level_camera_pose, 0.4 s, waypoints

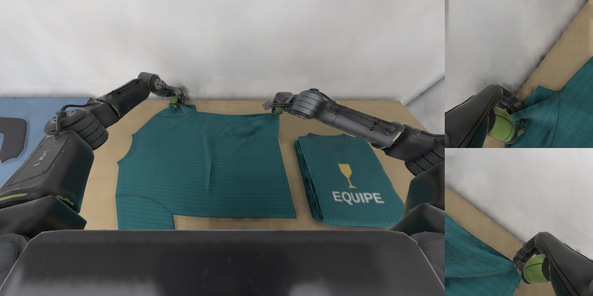R 224 453 467, 1 98 22, 1 -22 98, 0, tips 15 50 120, 19 59 126, 3 57 126, -12 51 122, -28 53 109. L -222 532 599, -1 100 0, -36 0 -93, 17, tips 16 -36 122, 21 -65 124, 4 -70 124, -12 -67 122, -27 -69 109. Base. Head 0 57. Camera 547, 0 84 54, 100 0 0
R556613367501598522501478598000t500500500i500500500m500500500r500500500l500500500 L444633400499600500464500407017t500500500i500500500m500500500r500500500l500500500 B500500500 E500500

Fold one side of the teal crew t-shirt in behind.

Rt506526484i500477490m501488494 L444633399499600500464500407010t500498500i500503500m500504500r500502500l500502500
